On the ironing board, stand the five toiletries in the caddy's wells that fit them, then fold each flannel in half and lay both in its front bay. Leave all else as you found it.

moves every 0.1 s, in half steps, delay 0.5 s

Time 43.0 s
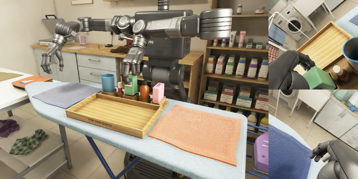C522 R396562476505599491445495416051t515514624i524579625m507580625r490540566l478539560e416510579 L493564435502600499547500588039t515482624i523427625m506428625r490457555l478458550e566508408

Lt500485497m500508498
L503498499
hold
hold
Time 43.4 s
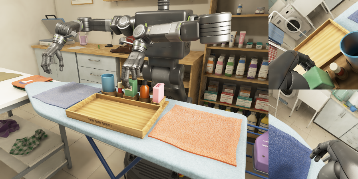C522 R396562475505599491445495416051t515514624i524579625m507580625r490540566l478539560e416510579 L494569435502600499547500588039t515482624i523427625m506428625r490457555l478458550e566511407

hold
L503500499t500488498i500506499m500506498
Lt500496500i500502500m500502500
L502500501t500501500i500499500m500499500
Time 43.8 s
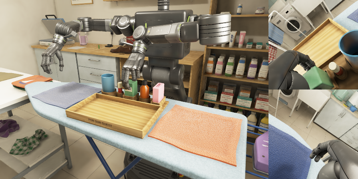C522 R396562476505599491445495416051t515514624i524579625m507580625r490540566l478539560e416510579 L494569435502600499547500588039t515482624i523428625m506428626r490457555l478458550e566512407

L502496501t500501500i500499500m500499500
L502486501t500501500i500498500m500498500
L500470500t500502500i500497500m500498500
L493444501t500505500i500494500m500493500r500501501l500501501e490462506
L479426504t500501500i500498500m500497500r500501502
L446434513501502503500t500501500i500497500m500497500r500502506l501502505
